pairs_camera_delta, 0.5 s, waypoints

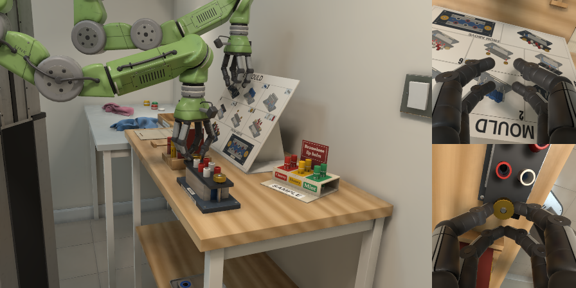R -63 25 929, -4 96 26, -76 14 -64, 20, tips 18 -18 145, 18 18 146, -18 5 145, -18 -5 145. L 66 -201 1171, -4 96 26, -55 -24 80, 23, tips 18 19 147, 18 -20 146, -18 -19 146, -18 19 146. Base. Camera 346, 4 -96 -26

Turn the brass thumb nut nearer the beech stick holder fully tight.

R: position x=+10 y=-2 z=+5 rotation rx=-1.3 ry=+32.1 rz=+8.8 grip=-15 thumb thumb_x=+0 thumb_y=+24 thumb_z=-13 index index_x=+0 index_y=-37 index_z=-21 middle middle_x=+0 middle_y=-33 middle_z=-23 ring ring_x=+0 ring_y=+33 ring_z=-24 | L: position x=+0 y=+0 z=+0 grip=-1 thumb thumb_x=+0 thumb_y=-1 thumb_z=+0 index index_x=+0 index_y=+0 index_z=+0 middle middle_x=+0 middle_y=+0 middle_z=+0 ring ring_x=+0 ring_y=+0 ring_z=+0 | base forward=+0 left=+0 turn_left=+0.0
